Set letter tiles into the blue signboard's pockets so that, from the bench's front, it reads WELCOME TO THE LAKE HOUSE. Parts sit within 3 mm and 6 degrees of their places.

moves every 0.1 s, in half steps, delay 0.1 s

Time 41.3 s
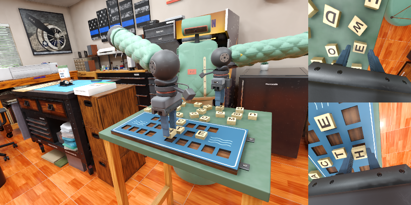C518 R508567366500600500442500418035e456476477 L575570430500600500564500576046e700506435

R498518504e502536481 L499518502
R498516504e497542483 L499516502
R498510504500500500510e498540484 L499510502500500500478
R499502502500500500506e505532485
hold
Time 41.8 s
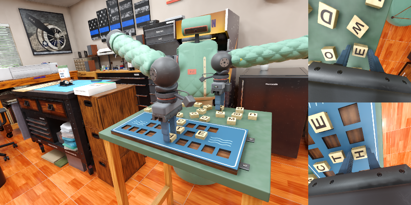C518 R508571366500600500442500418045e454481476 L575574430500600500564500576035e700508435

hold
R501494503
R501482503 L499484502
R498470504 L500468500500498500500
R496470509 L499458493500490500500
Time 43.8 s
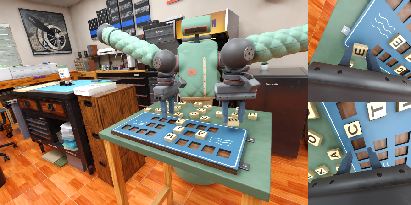C518 R512565404499600500437499423041e437468498 L559563365500600501400500500035e670498426

R536500553 L448498416497402501500e391514480
R537500549500502500500 L446500419497406501500e387522483
R538502543500502500500 L447504428497414501500e386522486
R533506534 L455506443498428499500e394522492
R526506525500502500500 L469506462498450499500
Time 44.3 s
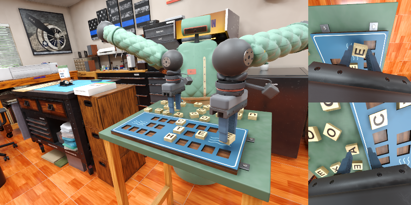C518 R520567416500600500435500424041e437464500 L545564344500600500431501427035e645499423

R519504517 L481504478497470501500
L492502492499486502500
hold
L501498503500500500500
L501496503
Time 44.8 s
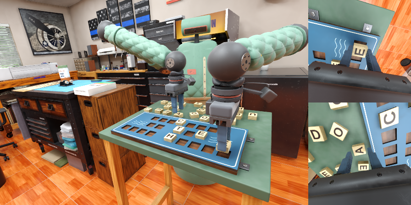C518 R523568418500600500434500424041e438464500 L543566341500600500442500418035e640501423

hold
hold
R504498500 L504496502
R506498501 L505496502
L505496502
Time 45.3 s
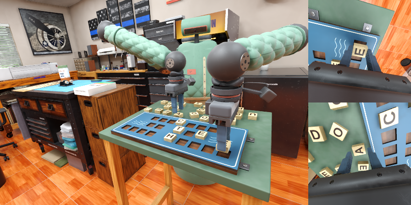C518 R523568418500600500434500424041e438464499 L543565341500600500442500418035e640501423

R504496502
hold
hold
R500506504 L504506502
R499516506 L504514502
R500520504e506516481 L504518502
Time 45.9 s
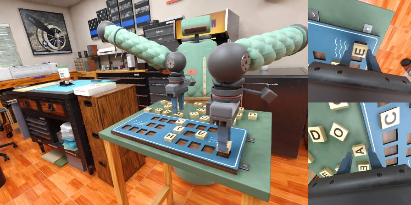C518 R523569418500600500434500424041e438465499 L543567341500600500442500418035e641502423

R503518503e509514480 L502516501
R503512503 L504514502
R503510503500500500483 L503510503500500500511
L503504503
hold
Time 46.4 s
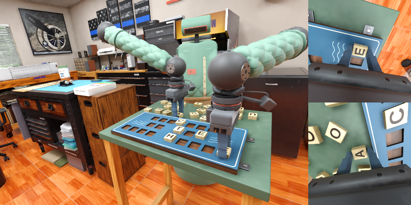C518 R523574418500600500434500425035e438466498 L543571341500600500442500418046e641503423

hold
R502494501 L502494501
R502482501 L502482501
R499468502 L502470505
R493458501 L506468516499504502500
R482456501 L512476527499510502500
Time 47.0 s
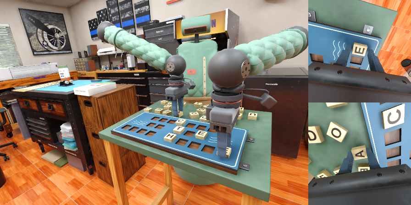C518 R522569418500600500434500424035e437464500 L543567342500600500442500419046e642501423

R461464498502498501500e485504513 L519486550500518500500e528494501
R442476494502496501500e473518516 L522494573500524500500e544490504
R428486485500496500500e453554516 L524496598500532500500e559494504
R415494480500496500500e450564515 L523498615500540500500e563498506
R412500472499496502500 L516496623500542500500e552496506
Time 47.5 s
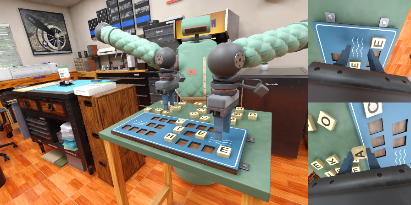C518 R508563416500600500436500423035e427471508 L548565360500600499425499433046e659496425

R420498464499496502500 L507496621503542499500e541502505
R425496456499496502500 L500496623503542499500e525504502
R430498451500496500500 L493498619502542501500e514504502
R431500443500496500500 L483500622502542501500e500502500
R435500439499496502500 L476502618503540499500
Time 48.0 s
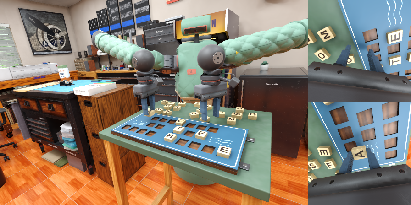C518 R486563404501600501439501420035e423476509 L548565392500600499406499467046e669493427

R448502440499496502500 L472504608503536499500
R462506448499496502500 L474506589502530501500
R477504463 L480506559500522500500
R488502477 L488504536500512500500e478506495
R496500489 L496500520
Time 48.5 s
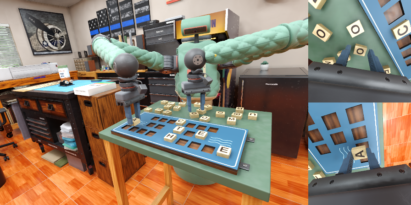C518 R475565391500600501442501419035e425480504 L541567414500600499400500493046e665493427

L499498508502502501500
hold
L502498501500500500500
R502498501 L502498501
R501504503 L502506501
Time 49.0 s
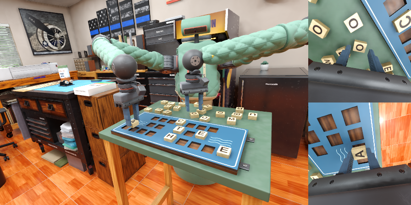C518 R474566390500600500442500419035e425480503 L540568416500600500400500495046e665493427

R501512503498498499500 L502514501
R502518501 L502520501
R502518501500500500500 L502518501
R504512502 L504514502
R503508503500500500511 L504508502500498500478
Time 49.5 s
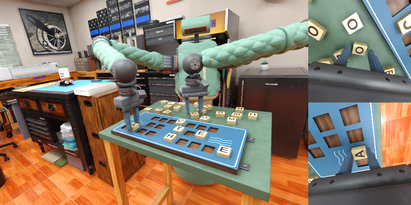C518 R474570390500600500442500418035e424483503 L540572415500600500400500495046e665496426

Re510508483 L504504502
L501500503
hold
R502496501 L502496501
R502482501 L502484501
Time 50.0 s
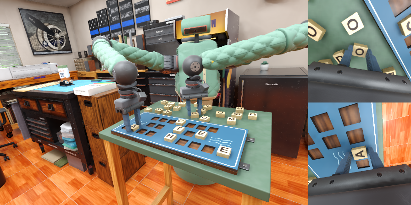C518 R474571390500600500442500418046e425482503 L540573416500600500400500494035e664496426

R503468503 L502470501499502502500
R504466511500508500500 L496458498499510502500
R506476522500516500500 L490454493500522500500e480488500
R506486540500530500500 L475462482500542500500
R508494556500544500500e481506522 L463474475500562500500
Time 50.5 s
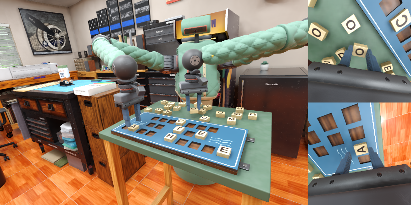C518 R475566393500600500436500423046e423479507 L538565414500600500400500506035e662493426

R513498574500560500500e470516533 L452488466500584500500
R517496586500570500500 L444494460498598499500
R519496591500574500500e467512544 L440498458498602499500e427536487
R520496592502574501500e466522542 L439498460499602502500e426534489
R520496592502574501500 L439496460499604502500e421534491
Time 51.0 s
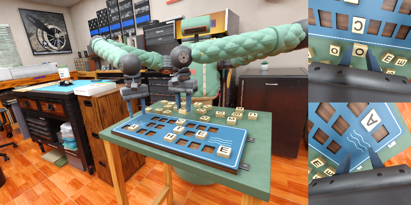C518 R478566414500600499404500473046e413481521 L524563404500600500437500577035e647499424

R520494588500572500500 L442498463498600499500e424534495
R525496588501572498500e476512540 L439500464497600501500e420532497
R524500585503570499500e472534534 L440500467499598502500e421532500
R522504578502564501500 L446502469500590500500e425534502
R519506565500554500500 L455506473498576499500e433532503
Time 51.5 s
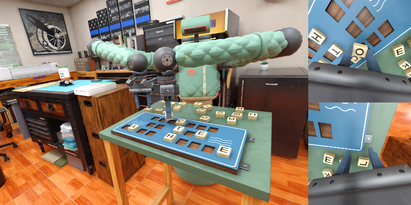C518 R483566437500600500407500537046e406484534 L507564394500600501523499597035e629505423

R518504549500542500500 L467506481499558502500e444522503
R513504534501528498500 L481504489499538502500
R508502517 L492500494499518502500
R504500506502504501500
hold
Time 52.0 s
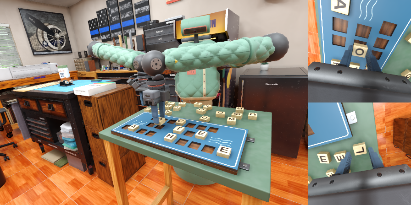C518 R486568446501600500421501561046e404484538 L500565390500600500558500582035e623507424

R502496501500500500500
hold
R501504503 L500502504
R502512501 L500510504
R502518501 L501518503
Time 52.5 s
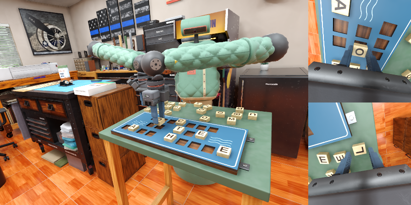C518 R486569446500600500421500561046e404485538 L500566390500600500558500582035e623508424

R502518501 L502518501
R503516503 L502514501
R503510503500500500478 L503510503500500500511
R502504501 L503504503
hold
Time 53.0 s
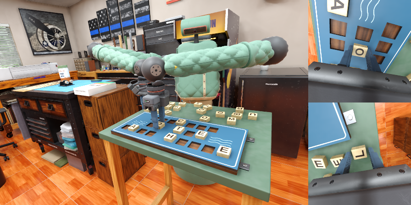C518 R486573446501600500421500561046e404487537 L500571390500600500558500582046e623511423

hold
hold
hold
hold
R504484502 L502486501
R504470502 L504472502
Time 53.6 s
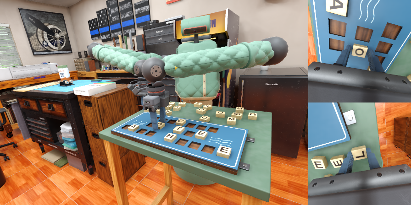C518 R486573446501600500421501561035e404486537 L500570390500600500557500582046e623510423

R499458497499494502500 L509468510498494499500
R493454490499486502500 L515474520498486499500
R485462474500472500500e506494487 L527484538500470500500e520492500
R477474457500458500500e508498477 L540492557502454501500e536490498
R469484441500444500500e511506465 L551496577499438502500e550490496
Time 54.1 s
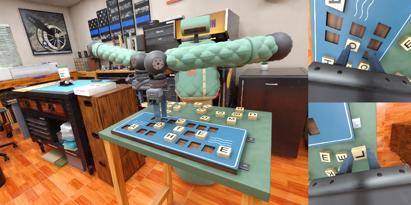C518 R483564440500600500410500544035e405484537 L505565398500600500539500592046e629505423

R465492430500432500500e512514457 L560498597500426500500e558490497
R463498425499428502500e515516452 L560496606502420501500e555486500
R464498423499426502500e516516448 L560496607502418501500e552484501
R467496422499424502500e521516444 L559496609502416501500e545482502
R471496422498426499500e521516442 L555498608503418499500e537482505
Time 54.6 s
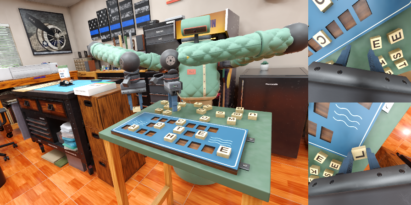C518 R473563420500600501402500480035e408486527 L520565424499600499468501595046e646499424

R475498419498426499500e525520439 L553498611503418499500e531482505
R477500420497426501500e528520436 L549500611500420500500e522482505
R480502426497432501500e529520439 L544504603500426500500e515484505
R486504439499444502500 L535506588502438501500e509486504
R493506457499460502500 L524504563502456501500
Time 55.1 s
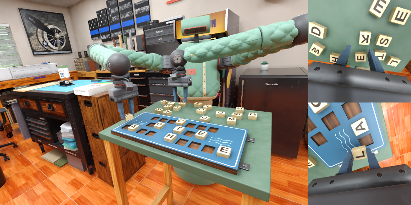C518 R466564400500600501433501426035e414490514 L532567451499600499415500552046e654491426

R496504474500474500500 L515504540503474499500
R499502488498486499500 L508504521503486499500
hold
hold
hold
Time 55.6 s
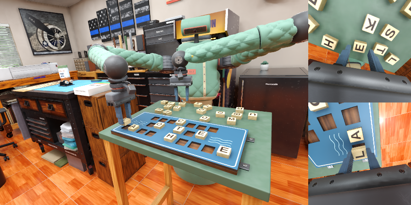C518 R466566396500600500443500418035e415491511 L533568456500600500409500541046e654490426

hold
R502504501 L502506501
R502514501 L501516503
R504518502 L501520503
R504516502 L502518501
R504514502 L504514502
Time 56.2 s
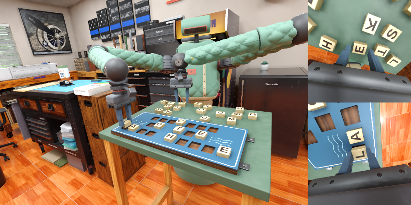C518 R466569396500600500442500418035e415493511 L533571456500600500409500541046e653493425

R504510502500500500510 L503510503500500500478
R502502501500500500508
hold
hold
R503494503 L502494501
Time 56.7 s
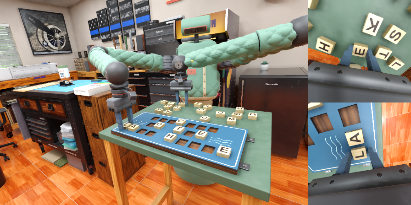C518 R466571396500600500442500418043e415494510 L533573456500600500409500541035e653494425

R503482503 L502482501
R503470503500502500500 L503470499
R509468510500508500500 L505460489499494502500
R517474521499516502500 L509456475499486502500
R531486538499530502500e503488503 L514464449500474500500e522486505
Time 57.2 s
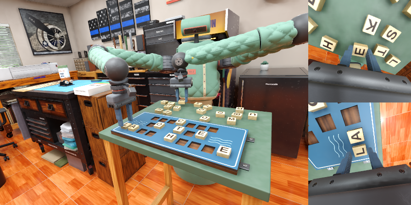C518 R467566397501600500439500421043e414492512 L534567455500600500408500538035e656491426

R547494556502544501500e498486510 L520474421500462500500
R560496572500558500500e495486515 L524486397500450500500
R568496583500568500500e494486519 L527494381498442499500
R573496592501574498500e494488519 L526498372498438499500
R578496591501574498500e499484513 L525498369498436499500
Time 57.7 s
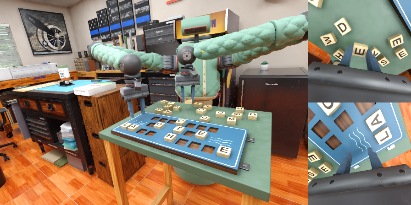C518 R481566414500600500409500459043e412486520 L539563429500600500400500497035e665489428

R578496591500574500500e503480508 L525498369497436501500
R577498587502574501500e506482501 L524498373497438501500
R580498586501574498500e510478498 L522500372499436502500
R579500583501572498500e514476493 L518502375500438500500
R570502575501564498500e516480488 L516504391498446499500
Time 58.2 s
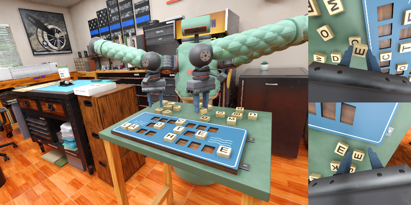C518 R501566438500600499403500526043e413479523 L545563394500600501419500441035e666491427

R560506562503554499500 L511504406498454499500
R542504543502538501500 L509504436497468501500
R527504527500524500500 L507506459497480501500
R514500513 L503502484
L501498498
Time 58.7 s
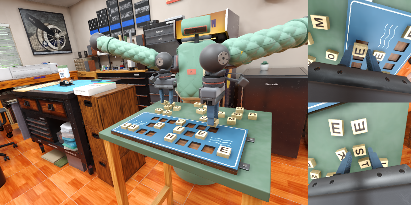C518 R513568450500600499420500560043e415475522 L548565375500600500442500419035e663493426

hold
hold
R504508502500502500503 L501506503
R504518502 L501514503
R502520501 L501518503
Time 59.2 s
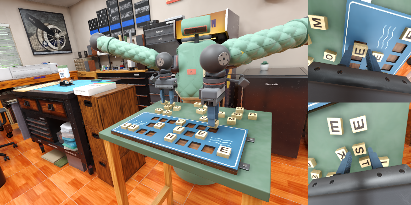C518 R513569450500600500420500560046e415476521 L547567375500600500442500419035e663494426

R502518501 L501516503500498500500
R501514503 L501514503
R503510503500500500478 L502510501500500500511
hold
hold
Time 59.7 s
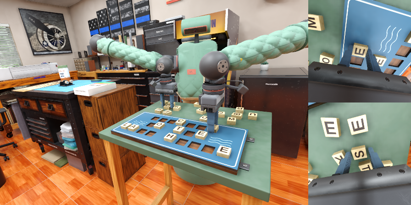C518 R513574450500600500420500561046e415478520 L547571375500600500442500418035e662496426

hold
hold
hold
R502494501 L501494503e488506497
R502482501 L501482503e487498499
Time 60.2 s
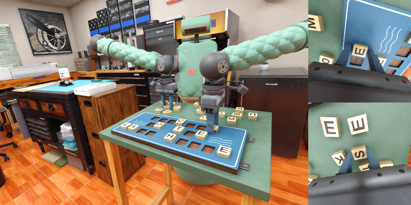C518 R513574450500600500420500561035e415478520 L547571375500600500442500418046e662496426

R503468499500498500500 L504470502e489494500
R502458490500494500500 L509470504
R502456475499488502500e515486487 L518476504
R505464450499478502500e523492469 L531488505
R508476423500468500500e529504449 L542494508
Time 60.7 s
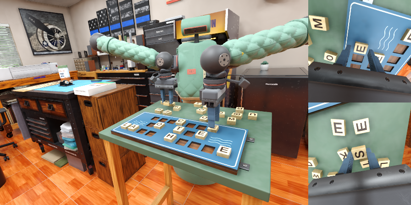C518 R513565446500600500416500555035e417474519 L549565375500600500442500418046e666493427

R510488399500458500500e537514431 L556498512
R511494382500448500500e545522419 L565498516
R514496379500446500500e551526415 L565496520
R517498378497444501500e556530413 L564496524
R519496379497446501500e560532413 L563496526
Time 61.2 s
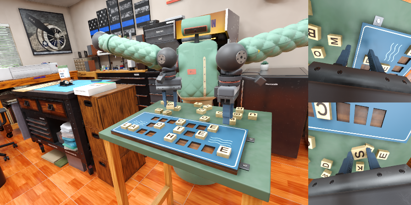C518 R515563417500600501401500515035e429478501 L564566379500600500442500418046e681492431

R522496376497444501500e566536411 L562496528
R528498379498444499500e573538410 L561496531
R529498380498446499500e578538412 L560496533
R532498379497446501500 L558498537
R534498379497444501500 L555498538500498500500
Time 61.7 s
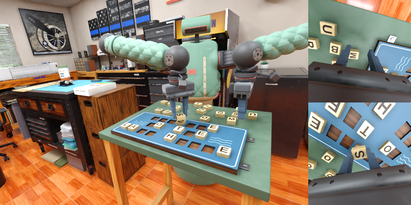C518 R522563384500600501407501464035e447485480 L581565386500600499442500418046e698492437

R537500383498446499500 L552498541
R538500385498446499500 L551500542e543504521
R535504402497452501500 L544504539
R529504419497460501500 L533504534
R519506443497472501500 L523504528
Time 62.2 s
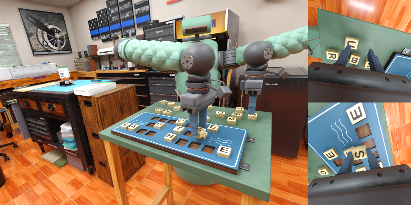C518 R532564354500600501433501425035e470496462 L594567396500600499443499418046e711493444

R512504464497484501500 L512502518
R504502486498492499500 L505500509
hold
R497496503
hold
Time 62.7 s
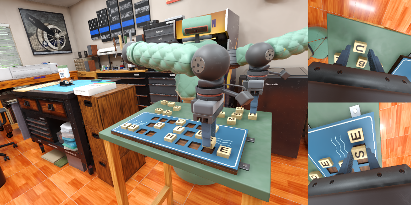C518 R535566347500600500442500418035e475498460 L597568399500600500443500418046e713493445

hold
hold
L497498503
R496496505 L495498502
hold
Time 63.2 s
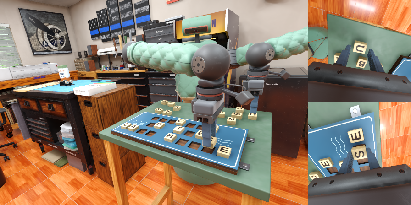C518 R535566347500600500442500418035e475498460 L597568399500600500443500418046e713493445

hold
hold
R498506504 L499504502
R498514504 L499514502
R497518503 L499520502
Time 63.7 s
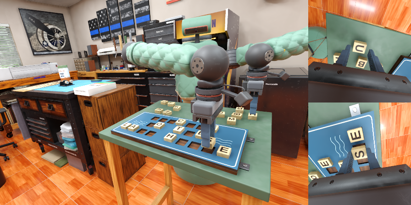C518 R534567347500600500442500418035e474499460 L596570399500600500443500418046e713494445

R497518501 L498518504
R498516504 L498514504
R500510504500500500511 L498510504500500500478
R498502504
L499498502
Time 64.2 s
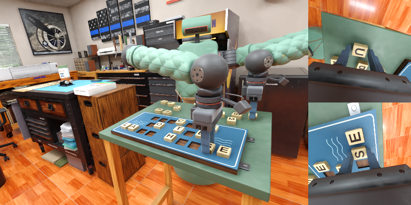C518 R534571347500600501442500418042e474501459 L596574399500600500443500418035e713496444

hold
L499494502
R499482502 L499482502
R498470504e520496494 L497468501500502500500
R494466515498496499500 L493458495500510500500
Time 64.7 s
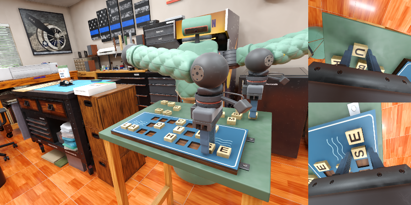C518 R534568347500600501442500418046e474499460 L596571399500600500442500418035e713495444

R487476529500490500500 L487456485500520500500e476486489
R474486550500480500500 L474464469500538500500
R467494570500468500500 L464474453498558499500
R456498594500458500500 L452486441498578499500
R457498612500452500500 L444494434498588499500e423516457
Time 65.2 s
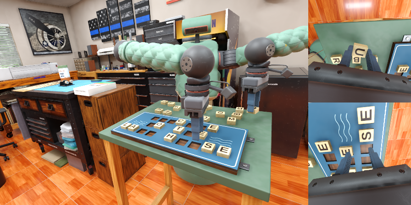C518 R527566362499600500462500407046e458494469 L589563389500600500414500450035e704494440

R459496622500450500500 L438498433500594500500e415518456
R463494623503448499500 L434496436500598500500e412522457
R469496620503448499500 L434498442498596499500
R474496622502448501500 L430498445497598501500
R479498622500450500500e436506559 L428498451497596501500e407532463
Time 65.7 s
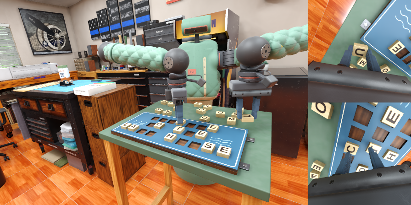C518 R518565394499600499509499400046e434493488 L572563372500600500407500536035e684498430

R483498622503450499500e441506559 L427496452498594499500e402522470
R487496628503448499500e444510558 L423496457498598499500e396522473
R494496627502448501500e449514556 L419496462499598502500e396528473
R501496627502448501500e454514554 L417498465499598502500e394532477
R504498624502448501500e459514552 L418500468498596499500e391534480
